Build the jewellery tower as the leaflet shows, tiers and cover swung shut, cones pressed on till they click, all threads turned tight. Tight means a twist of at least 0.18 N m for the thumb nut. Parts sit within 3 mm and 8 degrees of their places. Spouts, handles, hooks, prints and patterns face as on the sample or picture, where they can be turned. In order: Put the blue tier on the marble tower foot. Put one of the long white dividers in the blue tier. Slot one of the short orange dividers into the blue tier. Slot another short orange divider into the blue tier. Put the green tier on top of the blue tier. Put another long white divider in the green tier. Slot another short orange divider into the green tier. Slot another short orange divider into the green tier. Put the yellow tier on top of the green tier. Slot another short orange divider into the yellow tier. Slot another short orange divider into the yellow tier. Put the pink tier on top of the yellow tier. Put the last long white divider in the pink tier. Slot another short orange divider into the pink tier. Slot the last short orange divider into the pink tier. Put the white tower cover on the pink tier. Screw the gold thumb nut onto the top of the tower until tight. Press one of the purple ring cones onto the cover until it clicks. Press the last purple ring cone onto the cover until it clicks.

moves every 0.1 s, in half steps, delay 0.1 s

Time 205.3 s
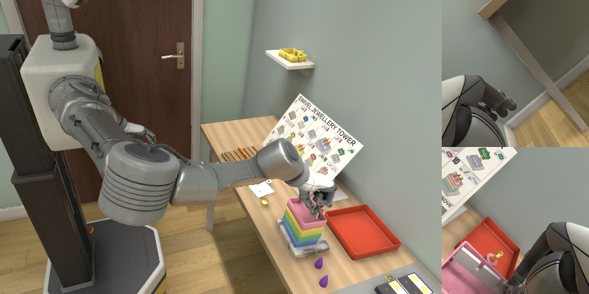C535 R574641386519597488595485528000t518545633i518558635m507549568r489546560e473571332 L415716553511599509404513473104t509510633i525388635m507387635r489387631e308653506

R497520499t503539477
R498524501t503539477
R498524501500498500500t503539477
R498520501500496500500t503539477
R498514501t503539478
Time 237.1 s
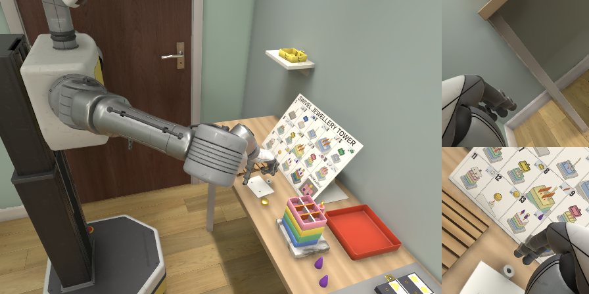C535 R546668450502600501588498547104t509490633i525613635m507612636r489543571e502578360 L415716553511599509404513473104t509510633i525388635m507387635r489387631e308653506

R518530512
R513536510
R506534504
R500530500
R498522501
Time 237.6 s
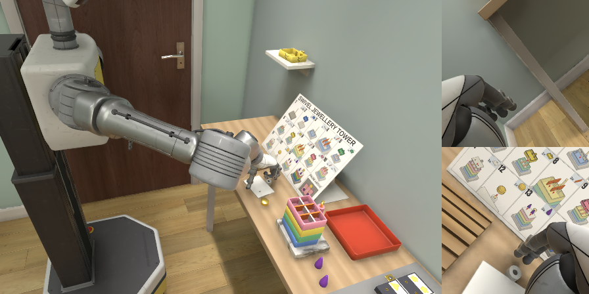C535 R550676452501600500588498547104t509490633i525613635m507612636r489543571e504584364 L415716553511599509404513473104t509510633i525388635m507387635r489387631e308653506

R496518501
hold
Rm500501500
hold
hold
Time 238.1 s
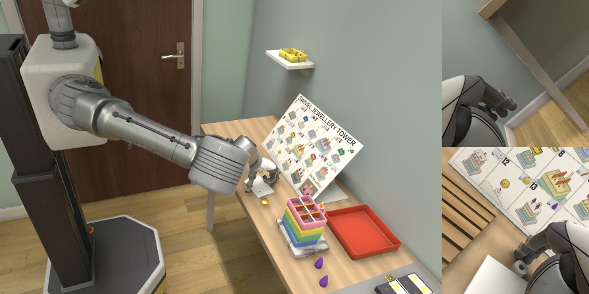C535 R550679452502600501588497547104t509490633i525613635m507612636r489543571e504588364 L415716553511599509404513473104t509510633i525388635m507387635r489387631e308653506

R497498499
R495494498
R481492490m500501499
R465494484e491492482
R456496477m500500499e486494475
R454498475m500499500e483496472
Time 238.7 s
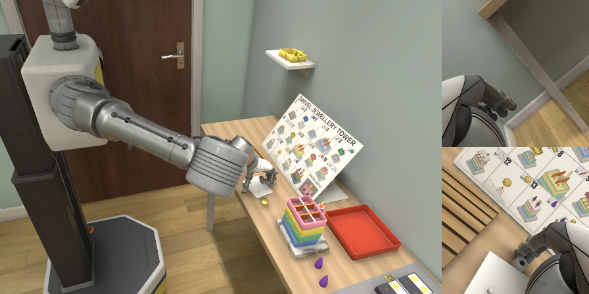C535 R545679449502600501588498547104t509490633i526613634m507614635r489543571e503587361 L415716553511599509404513473104t509510633i525388635m507387635r489387631e308654506

R457498478502498499500m500499501
R460504479503498497500
R467504483505500491500m500498501
R473504487504500490500i500498501
R484502493504500494500
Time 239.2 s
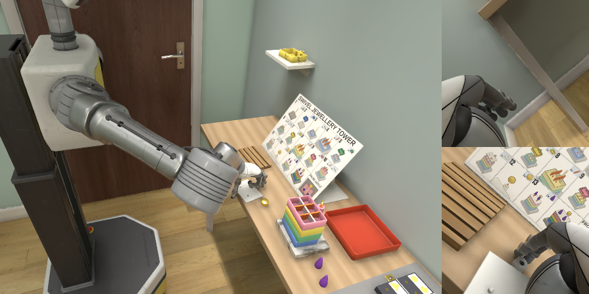C535 R536679444507600504588493547104t509490633i526613634m507613635r489543571e498589353 L415716553511599509404513473104t509510633i525388635m507387635r489387631e308654506

R493500499i500499500
R498500501500500500500
hold
Rt501504501m500499500
Rt501507501m500495500
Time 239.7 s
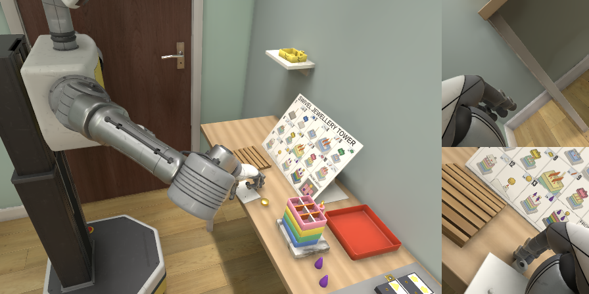C535 R535680443508600505588490547104t509490633i526610636m507612636r489543571e496591351 L415716553511599509404513473104t509510633i525388635m507387635r489387631e308654506

Rt502510501i500503499m500492500
Rt501506500m500490500
Rm500502500
Rt500498500m500501500
Rt500505501i501500500m500499500r500500499
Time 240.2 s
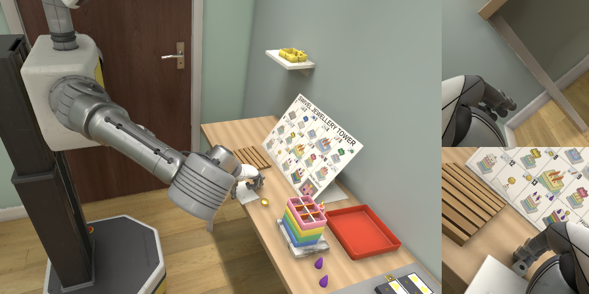C535 R535680443508600505588491547093t510499634i525609636m507607636r489543571e496591351 L415716553511599509404513473104t509510633i525388635m507387635r489387631e308654506

Rt500511501i500497501m500492500r500500497
Rt500515501i500495501m500491500
Rt500513501r500500497
Rt500512501m500491500r500500497
Rt500512500i499497501r500500497
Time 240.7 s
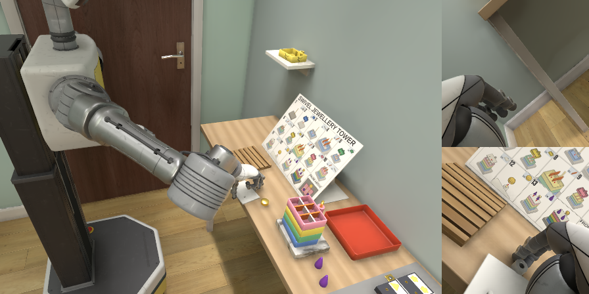C535 R535680443508600505588491547087t511503635i526606637m507605636r489543568e496591352 L415716553511599509404513473104t509510633i525388635m507387635r489387631e308654506

Rt499512500r500500497
Rt499512500r500501497
Rt499512500r500501497
R499496503t499512501r500501497
R513488510t499512501r500501498
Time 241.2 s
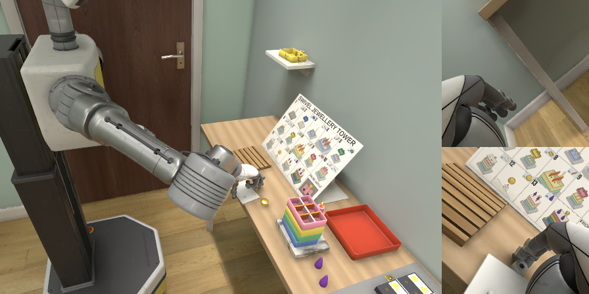C535 R535680443508600505588491547087t511503634i526606637m506605636r489544563e496591352 L415716553511599509404513473104t509510633i525388635m507387635r489387631e308654506

R526476516t499512501r500501498
R529448514t499512500r500501499
R526420505500502500500t499512500r499502499e501438502
R518404486500506500500t499512500e488426485
R512400470500508500500t499512500e474424472
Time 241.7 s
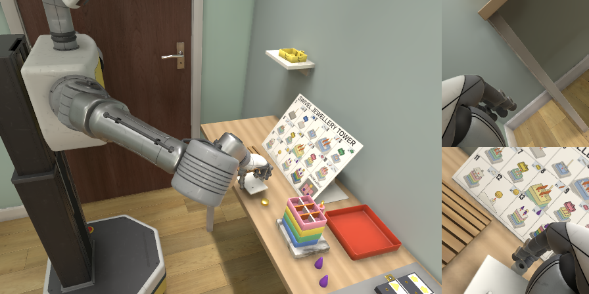C535 R541667445508600505588491546087t511502634i526606637m506605636r489546560e497583353 L415716553511599509404513473104t509510633i525388635m507387635r489387631e308654506

R511400457500508500500t499512501
R512404450500508500500t498512501
R516416438498510501500t498512501
R518428426498510501500t498513500i500498500
R522450414500510500500t498512500
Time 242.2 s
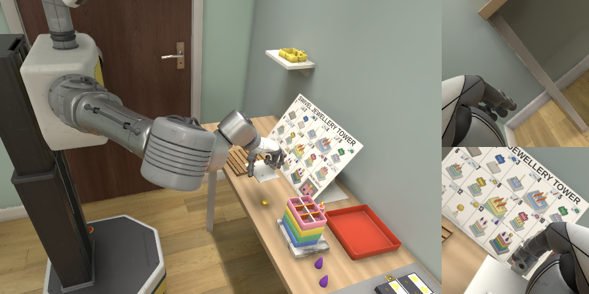C535 R545643431508600504592491539087t511502635i526606637m506605636r488547560e487566343 L415716553511599509404513473104t509510633i525388635m507387635r489387631e309653506

R524470404500510500500t498513500
R527486399500510500500t498513500m501492500
R527496399497510499500t498514500i499501500
R527498399497510499500t498514500
R524498402498508501500t498514501
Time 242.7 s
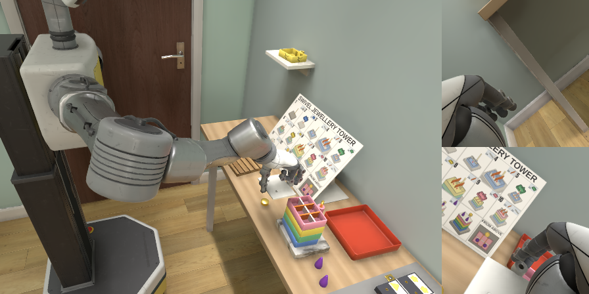C535 R552638405508600503595491530086t511502634i526605637m506605636r488547560e471560333 L415716553511599509404513473104t509510633i525388635m507387635r489387631e309653506

R517496424500506500500t498512500i499498500
R512496448499506498500t498512501
R507496474t498512500
R503498490t498512500m501491500
Rt498512500
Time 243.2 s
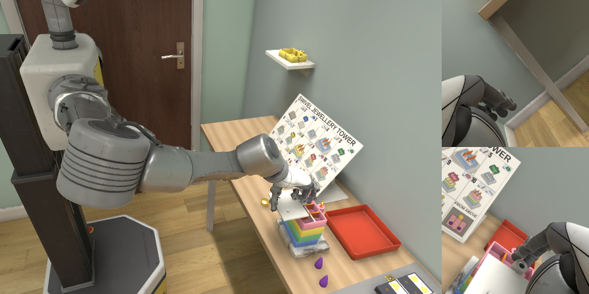C535 R557638389509600503596491526086t511503634i526605637m507605636r488547560e464559329 L415716553511599509404513473104t509510633i525388635m507387635r489387631e309653506

Rt498512500
R496496501t498512500
Rt498512500
R501496502t498512501
R516496507t498512501
R533496513t498512501
R550498517t498512500e543500526
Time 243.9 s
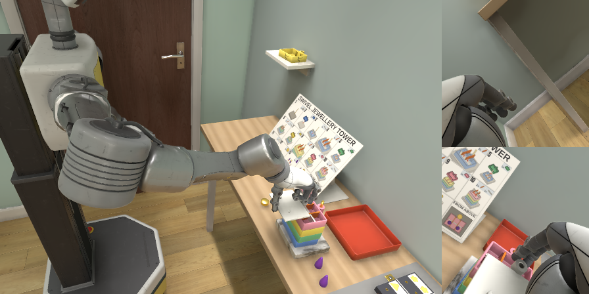C535 R558638390509600502596491526086t511502635i526605637m507605636r488547560e465559329 L415716553511599509404513473104t509510633i525388635m507387635r489387631e309653506

R559498518500500500500t498512500
R555498519t498512500
R545502515500500500500t498512500
R524508507t498512500
R507514501t498512500
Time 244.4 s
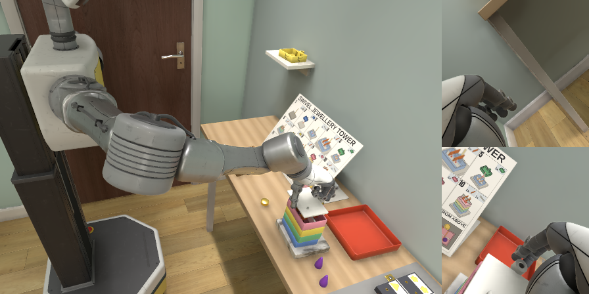C535 R572639394508600503596492526086t511503634i526605637m507605636r488547560e476560336 L415716553511599509404513473104t509510633i525388635m507387635r489387631e308653506

R498520501t498512500
R496522501t498512500
R496522501t498512501
R496518501t498512501
R496510501t498512501
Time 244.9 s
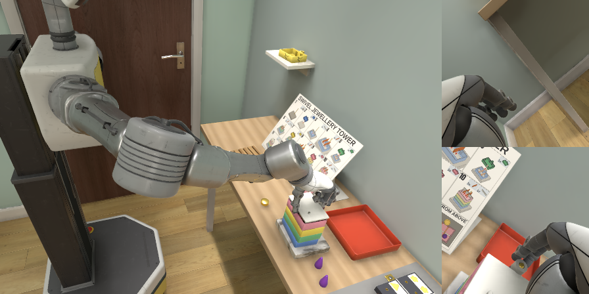C535 R573645394508600503596492526086t511503634i526605637m507605636r488547560e479563337 L415716553511599509404513473104t509510633i525388635m507387635r489387631e308653506

Rt498512500
Rt498512500
Rt498512500
Rt498509500i499499500m500493500
Rt499503500m500498500
Rt500499500i500501500m500501500
hold
Rt500499500i500501500m500501500
Ri500501500m500501500
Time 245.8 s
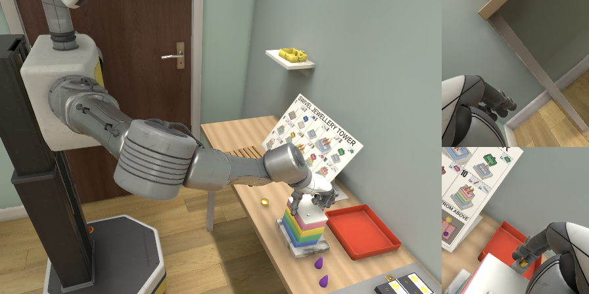C535 R573646394508600503596491526090t510501634i526607636m507607635r488547560e479564337 L415716553511599509404513473104t509510633i525388635m507387635r489387631e308653506

Rt500497500i500501500m500503500
hold
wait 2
R498494501
R498484501
R498472501t500497500i500501499r500498503
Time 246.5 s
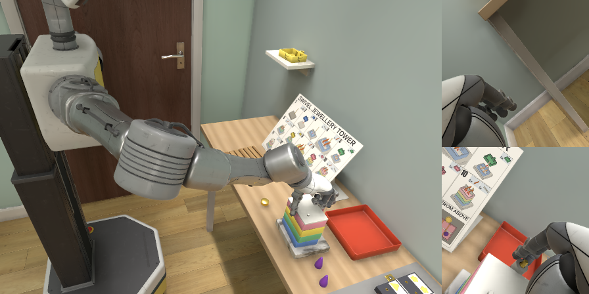C535 R573646394508600503596491526095t510498634i526609636m507610635r488547560e479564337 L415716553511599509404513473104t509510633i525388635m507387635r489387631e308653506

R496466501t499496500i500503499r500499505
R496468501t499496500r501499506
R498478501i500504499r501499506
R498490501t500499500i500501500r500499505
Ri500501500r500498504
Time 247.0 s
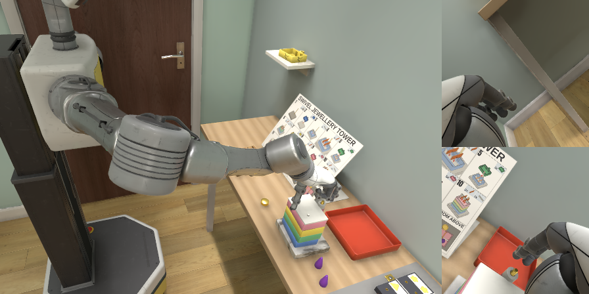C535 R573640394508600503596491526100t509493634i526609636m507610635r489545567e477561337 L415716553511599509404513473104t509510633i525388635m507387635r489387631e308653506

Rr500499503
hold
Rt500499500
R497496503500498500500t500501500i500502499m500498500
R489496515500492500500t501504500i500498499m500495500
R479498528500486500500t501508500i500495499m500492500
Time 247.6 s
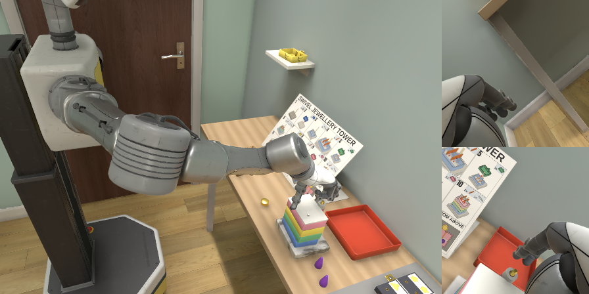C535 R573639394508600503596492526101t509492634i526609636m507610635r489544571e477561337 L415716553511599509404513473104t509510633i525388635m507387635r489387631e308653506

R470498538498482501500t501508500i500494499m500490500
R466496544499480503500m500489500e502490506
R465496548499478503500t501504499i500495499m500489500e505490507
R465498546499478503500t501506500i500493500m500489500e505492507
R465500546499476503500t501509500i500490500m500489500
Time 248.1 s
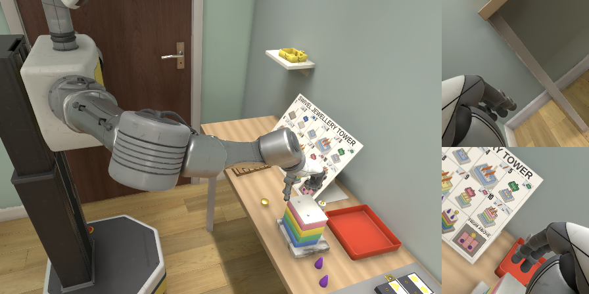C535 R566639404507600503591493542079t511502634i526600636m507595635r489544571e477559337 L415716553511599509404513473104t509510633i525388635m507387635r489387631e308654506

R466500546499476503500t502510500i500489500m500489500
R468510543499476503500t502510500i500489500m500495500
R469520540499474503500t502510500i500489500m500495500
R472532537499474503500t501509500i500495500
R476538531499474503500t500503500i500496500m500498500
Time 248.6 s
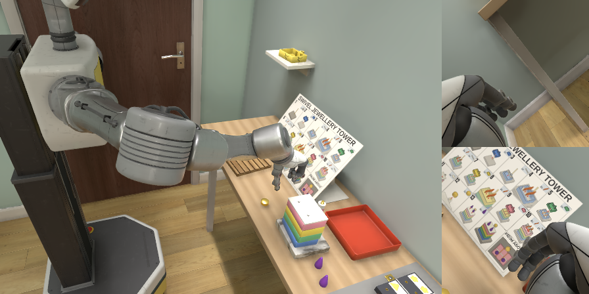C535 R558642415504600503579495561050t513516634i526583636m507582635r489544571e480559339 L415716553511599509404513473104t509510633i525388635m507387635r489387631e308654506

R479542528499474503500t500503500
R480544525498474501500t500503499i500496499m500498499
R481546523498476501500t500501500i500499500m500500499
R483548522499476503500t500501500m500501500
R485548521498476501500e532502532
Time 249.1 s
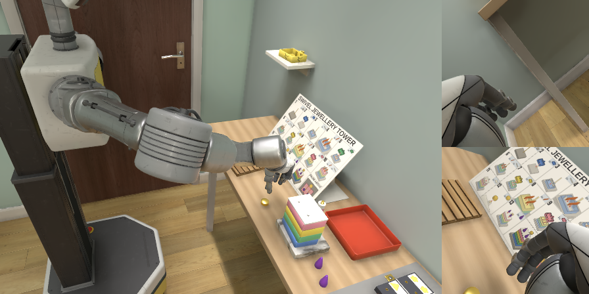C535 R553654422502600502562498578040t514522634i526578635m507579635r489544571e486562344 L415716553511599509404513473104t509510633i525388635m507387635r489387631e308654506

R486548519498476501500i500501500m500500501e533500534
R487542516498480501500e530504531
R490532513498486501500
R492518507498492501500
R495506504500496500500e503504503
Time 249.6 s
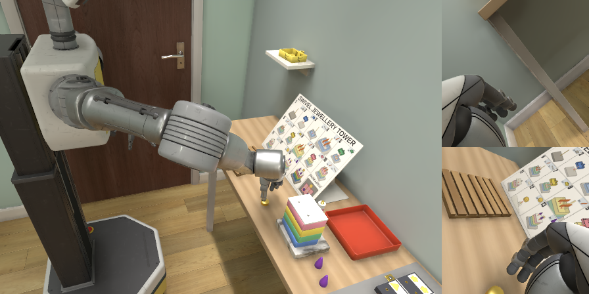C535 R550666427500600500546500589041t514522634i526580636m507580636r489544571e493563351 L415716553511599509404513473104t509510633i525388635m507387635r489387631e308653506

Re499506498
hold
hold
hold
R504508509
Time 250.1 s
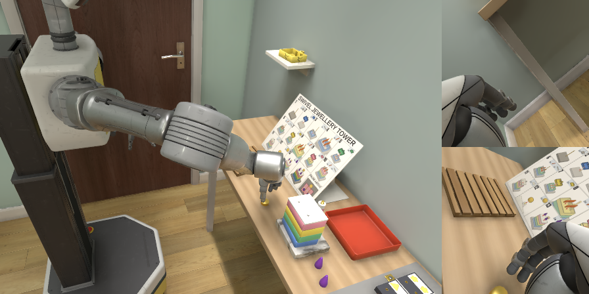C535 R549667427500600500544500590041t514522634i526580636m507579636r489544571e494563352 L415716553511599509404513473104t509510633i525388635m507387635r489387631e308654506

R509522516
R508534514
R503538507
R501534502
R498530501
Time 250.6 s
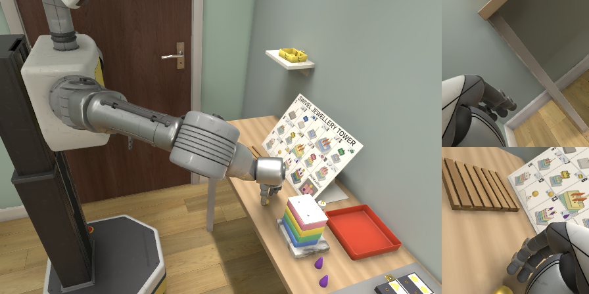C535 R551675430500600500544500590041t514522634i526580636m507579636r489544571e497569354 L415716553511599509404513473104t509510633i525388635m507387635r489387631e308654506

R498516501
hold
hold
hold
Rt500503500i500496500m500496500
Rt501505500i500495500m500494500
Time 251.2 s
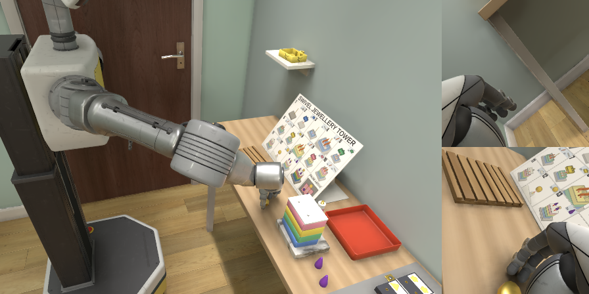C535 R551678430500600500544500590041t514522634i526580636m507579636r489544571e497573354 L415716553511599509404513473104t509510633i525388635m507387635r489387631e308654506

Ri500495500
Rt501504500i500494500m500494500
Rt501504500i500495500m500494500
Ri500494500m500494500
Rt501504500i500494500m500494500
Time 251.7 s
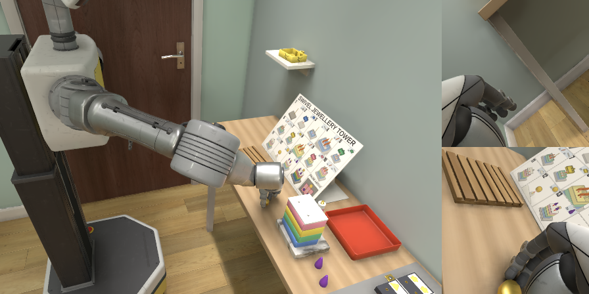C535 R551678430500600500544500590026t515528634i526571636m507570636r489544571e497573354 L415716553511599509404513473104t509510633i525388635m507387635r489387631e308654506

Rt500499500i500494500m500499500
Rt500503499i500498499m500498499
Rt501511497i499497498m500495497r500500498
Rt502518496i499495498m500493497r500500497
Rt501513497i499495499m500494498r500500497
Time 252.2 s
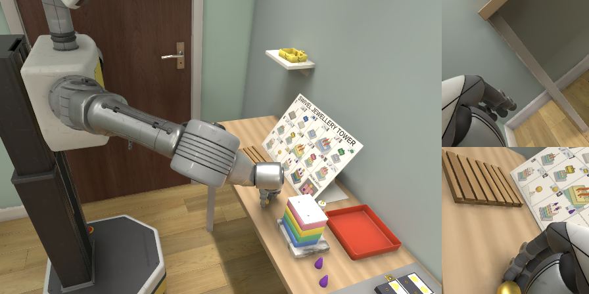C535 R551678430500600500544500590022t515529634i526568635m507567635r489544570e497573354 L415716553511599509404513473104t509510633i525388635m507387635r489387631e308654506

R498488501t501512498r500500497
R496468501t501511497i499494498m499493497r500500497
R495454498498494501500t501512497i499493498r500500497
R493450488497484499500t501513497r500500497e497436514
R490458485497476499500t501514496r500501497e490468496
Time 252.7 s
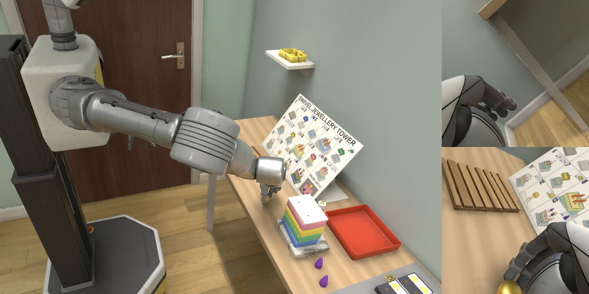C535 R551672429500600500542500591022t515530634i526568635m506567635r489544565e497567355 L415716553511599509404513473104t509510633i525388635m507387635r489387631e308654506

R479476480498468501500t501516496i498493498m500492497r500501497e483514472
R479486478501462502500t501517496i498492498r500501497e483534468
R480492476501460502500t501516496r500501498
R480492476501462502500t501516496r500501498
R480492476500462500500t501516495i499491497r500502499
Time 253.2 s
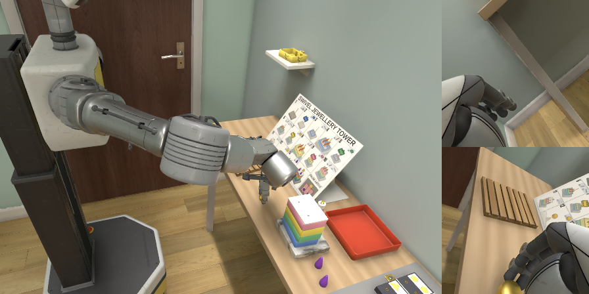C535 R547667423500600500512500599021t515530634i525568636m507567635r489545561e493568350 L415716553511599509404513473104t509510633i525388635m507387635r489387631e308653506

R482492477500462500500t501516495
R482492477500462500500t501516495
R481494475501462502500t501516496
R481494475499462503500t501516496e507506506
R481494475498462501500t501516496
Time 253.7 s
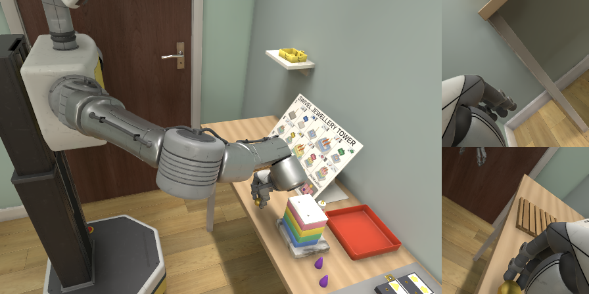C535 R542666416500600501477499597021t515530634i526568635m507567635r489547560e491572347 L415716553511599509404513473104t509510633i525388635m507387635r489387631e308653506

R482492477498462501500t501516496i498492498
R481492475498464501500t501516496
R482492477500464500500t501516496
R483494479500466500500t501516495i499492497
R488496485498474501500t501516495
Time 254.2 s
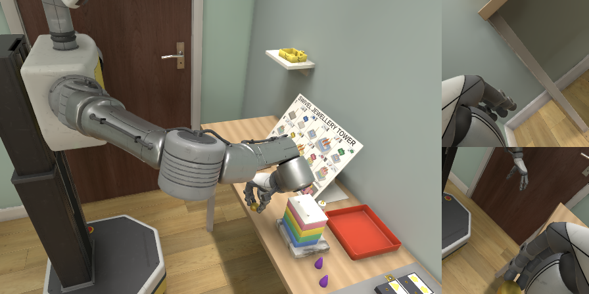C535 R538664410500600501446500584021t515530634i525568636m507567635r489547560e492573347 L415716553511599509404513473104t509510633i525388635m507387635r489387631e308653506

R492496490498484501500t500516495
Rt500516496
Rt500516496
Rt500516496
Rt500516496
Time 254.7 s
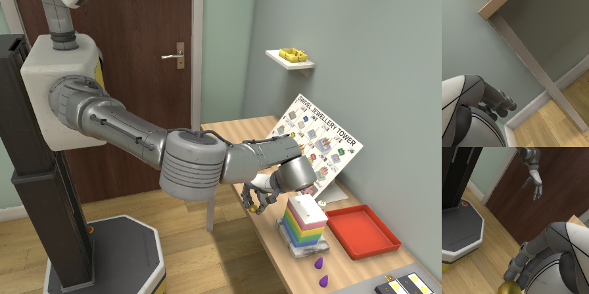C535 R537664408500600500438500578021t515530634i526568635m507567635r489547560e492574347 L415716553511599509404513473104t509510633i525388635m507387635r489387631e308653506

Rt500516496
Rt500516496
R496496501t500516496 L498498501
R496490501t500516495e501488504 L498490501e500492500
R498478501t500516495e503476503 L498480501e500480500
R498468501t500516495e503468503 L498470501e500470500
R498460501t500516496e501462502 L498462501e500464500
